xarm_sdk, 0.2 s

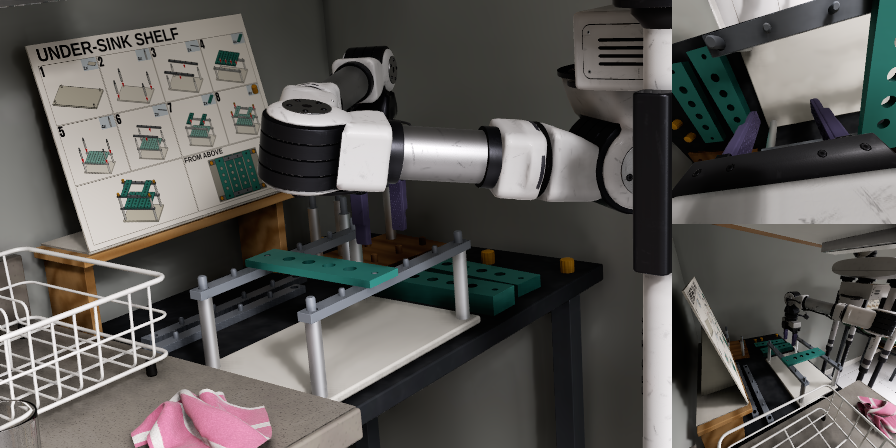R 629 -40 1009, 0 0 -100, -1 100 0, 71. Base. Camera -320 1098 1406, 65 -72 -25, -75 -65 -9
arm.set_servo_cartesian([629.4, -39.7, 1009.0, 180.0, -0.1, -179.6])
arm.set_gripper_position(549)
base.move(0.0, 0.0, 0.0)

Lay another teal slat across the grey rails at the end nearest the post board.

arm.set_servo_cartesian([629.9, -89.2, 997.0, 180.2, 0.0, -179.6])
